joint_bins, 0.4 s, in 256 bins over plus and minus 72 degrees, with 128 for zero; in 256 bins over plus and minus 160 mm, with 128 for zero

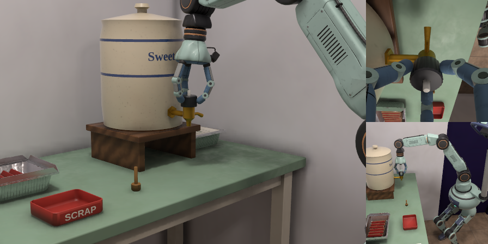R joints 34 22 70 14 80 -164, 467 -266 1019, 5 11 -99, -61 79 6, 42, tips 0 -30 147, 24 14 146, -26 15 147. Torso joints 156. Base. Camera 20 963 1202, 35 -92 -19, -94 -35 0

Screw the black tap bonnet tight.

128 128 128 128 128 128 39 128 141 123 114 119 120 144 119 119 128 128 128 128
